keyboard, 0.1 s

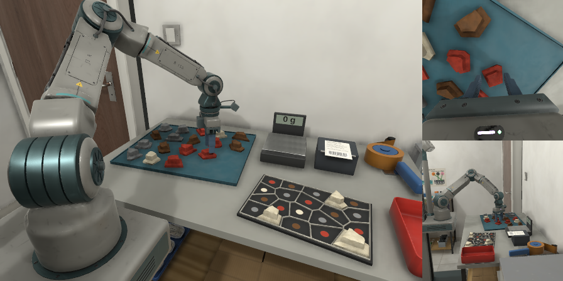R -9 406 809, -1 100 -1, 23 0 -97, 51. Base. Camera 455, 0 43 90, 100 1 0

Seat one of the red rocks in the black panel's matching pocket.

> f5
